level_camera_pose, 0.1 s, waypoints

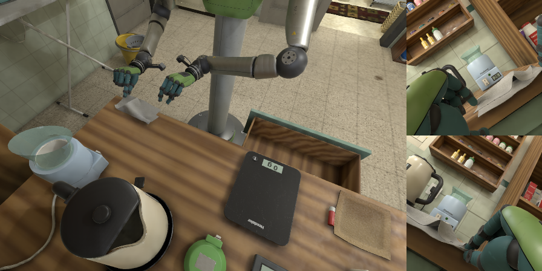R -292 519 531, -18 47 -86, -13 -88 -45, 0, tips 15 40 125, 19 51 126, 7 45 63, -11 43 56, -22 42 51. L -134 516 503, -49 63 -60, 38 77 50, 22, tips 15 -21 124, 15 -72 125, 7 -43 75, -10 -41 66, -22 -39 60. Camera 1388, 2 83 55, 100 -2 0
R427630383482547414487412455000t500500500i500500500m500500500r500500500l500500500 L467629376451563440538577550022t500500500i500500500m500500500r500500500l500500500

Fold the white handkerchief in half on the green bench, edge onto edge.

R427630383482547414487412454000t501514495i501488495 L465631371446550432530587540022i501500500
